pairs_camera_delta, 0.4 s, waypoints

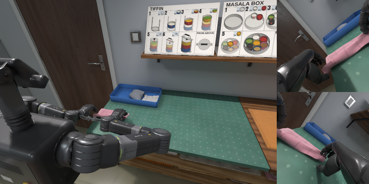R -129 184 1014, 18 51 84, 23 -85 47, 40, tips 15 21 124, 23 74 127, 4 78 126, -14 77 123, -29 81 111. L -324 163 1069, 19 51 84, -23 85 -47, 41, tips 15 -18 125, 21 -74 127, 4 -74 126, -14 -75 123, -30 -77 111. Base. Camera 1509, -7 -83 -55

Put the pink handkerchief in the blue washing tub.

R: position x=-19 y=+6 z=-34 rotation rx=-5.0 ry=-8.8 rz=-6.4 grip=+25 thumb thumb_x=+0 thumb_y=-16 thumb_z=+0 index index_x=-2 index_y=+10 index_z=-1 middle middle_x=+0 middle_y=+6 middle_z=-1 ring ring_x=+2 ring_y=+7 ring_z=-1 little little_x=+1 little_y=+6 little_z=-1 | L: position x=-24 y=+5 z=-26 rotation rx=+2.7 ry=+10.0 rz=+5.2 grip=+14 thumb thumb_x=+0 thumb_y=+6 thumb_z=+0 index index_x=+0 index_y=-8 index_z=-2 middle middle_x=+0 middle_y=-8 middle_z=-1 ring ring_x=+2 ring_y=-8 ring_z=-1 little little_x=+2 little_y=-8 little_z=-1 | base forward=+0 left=+0 turn_left=+0.0
